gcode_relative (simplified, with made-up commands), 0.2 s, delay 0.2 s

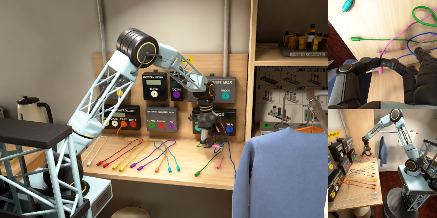R 618 -416 114, -2 -13 -99, 97 -22 1, 0, tips 0 -16 158, 30 94 176, 0 4 161, -30 94 176. Base. Camera -755 -720 836, 87 34 -35, 35 -94 -5

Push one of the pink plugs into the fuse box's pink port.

G91 G1 X6.8 Y-0.9 Z2.6 A-0.1 B0.4 C12.5 S0.0
